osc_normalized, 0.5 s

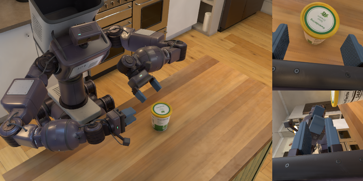R 758 -123 1099, 10 100 0, 7 -1 -100, 27. L 715 29 1099, 87 9 -48, 10 -99 1, 94. Camera 1380 -683 1959, -55 52 -66, 67 74 2

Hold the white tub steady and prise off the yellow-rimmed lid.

[0.080, 0.034, -0.053, 0.015, 0.078, 0.006, 0.42, 0.033, -0.078, -0.031, 0.010, 0.019, 0.071, -1.00]
